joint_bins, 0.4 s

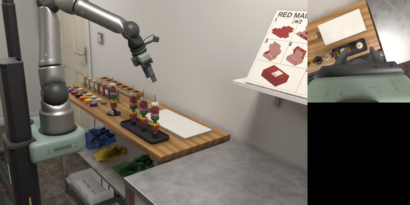R joints -85 17 -122 124 32 47 -39, 417 -171 1182, 39 -10 -91, -27 -96 0, 68. Torso joints 577. Base. Camera -403 -1340 1532, 55 77 -31, 81 -58 0

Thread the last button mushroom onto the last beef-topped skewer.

129 127 129 128 127 127 128 157 128 128 128 128
